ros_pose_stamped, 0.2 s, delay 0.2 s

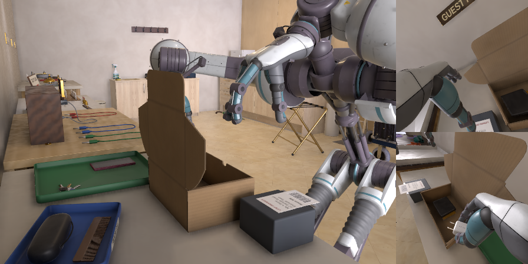R 565 -163 150, -27 23 -93, 89 43 -15, 31, tips 21 30 153, 29 81 155, 6 82 154. L 614 163 270, 14 0 -99, -99 1 -14, 119, tips 22 14 152, 30 -130 154, 6 -130 154. Base. Camera 1106 616 387, -59 -78 -23, -80 60 0
right_pose: {position: {x: 0.5653, y: -0.1629, z: 0.1503}, orientation: {x: -0.532, y: -0.827, z: -0.023, w: 0.181}}
right_gripper: {position: 0.0312}
right_thumb: {thumb_x: 0.0211, thumb_y: 0.0297, thumb_z: 0.1531}
right_index: {index_x: 0.0294, index_y: 0.0810, index_z: 0.1545}
right_middle: {middle_x: 0.0058, middle_y: 0.0817, middle_z: 0.1542}
left_pose: {position: {x: 0.6137, y: 0.1626, z: 0.2700}, orientation: {x: -0.702, y: 0.709, z: -0.050, w: 0.050}}
left_gripper: {position: 0.1190}
left_thumb: {thumb_x: 0.0215, thumb_y: 0.0135, thumb_z: 0.1519}
left_index: {index_x: 0.0299, index_y: -0.1297, index_z: 0.1536}
left_middle: {middle_x: 0.0058, middle_y: -0.1302, middle_z: 0.1545}
base: {forward: 0.0000, left: 0.0000, turn_left: 0.000}

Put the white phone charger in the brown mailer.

right_pose: {position: {x: 0.5702, y: -0.1090, z: 0.1535}, orientation: {x: -0.469, y: -0.861, z: 0.005, w: 0.198}}
right_gripper: {position: 0.0162}
right_thumb: {thumb_x: 0.0220, thumb_y: 0.0416, thumb_z: 0.1512}
right_index: {index_x: 0.0295, index_y: 0.0730, index_z: 0.1526}
right_middle: {middle_x: 0.0057, middle_y: 0.0788, middle_z: 0.1532}
left_pose: {position: {x: 0.6137, y: 0.1631, z: 0.2698}, orientation: {x: -0.702, y: 0.709, z: -0.051, w: 0.049}}
base: {forward: -0.0002, left: -0.0001, turn_left: 0.000}
